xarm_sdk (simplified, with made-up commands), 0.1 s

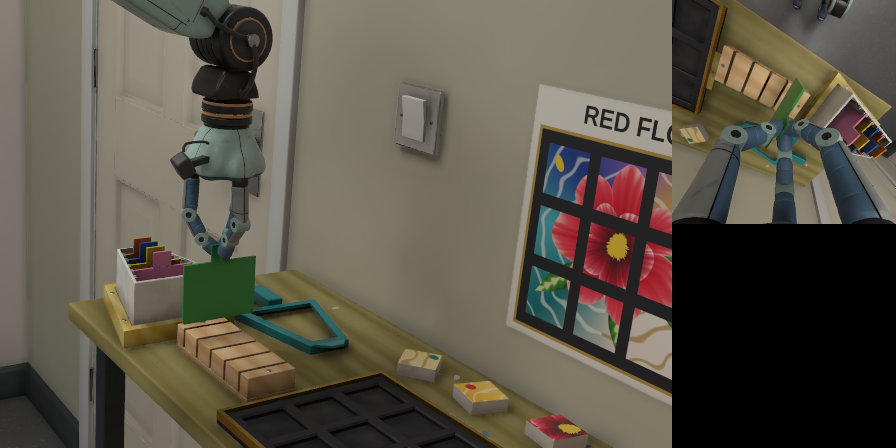R 477 -47 144, 0 0 -100, 18 98 0, 0, tips 0 -9 145, 5 4 145, -5 4 145. Camera -218 -897 494, 70 66 -27, 70 -71 8
arm.set_servo_cartesian([476.6, -46.6, 144.3, -179.9, 0.3, 169.9])
arm.set_gripper_position(0)
arm.move_thumb(0.0, -9.1, 145.4)
arm.move_index(5.3, 3.8, 145.4)
arm.move_middle(-4.7, 3.8, 145.4)

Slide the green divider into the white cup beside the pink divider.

arm.set_servo_cartesian([476.9, -14.2, 171.3, -179.4, 1.3, 169.9])
arm.set_gripper_position(202)
arm.move_thumb(0.0, 16.6, 127.7)
arm.move_index(-25.3, -14.4, 116.8)
arm.move_middle(25.2, -14.4, 116.5)
